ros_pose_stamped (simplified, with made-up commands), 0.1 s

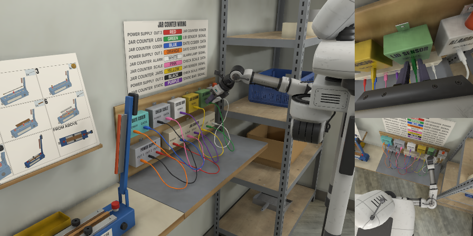R 758 -343 235, 68 -11 -72, -17 -99 0, 21. Base. Camera 174 1096 654, 45 -83 -32, -88 -47 -1
pose: {position: {x: 0.7575, y: -0.3426, z: 0.2353}, orientation: {x: 0.924, y: -0.080, z: 0.373, w: 0.030}}
gripper: {position: 0.0207}
base: {forward: 0.0000, left: 0.0000, turn_left: 0.000}

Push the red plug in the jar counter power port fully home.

pose: {position: {x: 0.7484, y: -0.3412, z: 0.2463}, orientation: {x: 0.924, y: -0.079, z: 0.373, w: 0.030}}
base: {forward: 0.0002, left: -0.0001, turn_left: 0.000}
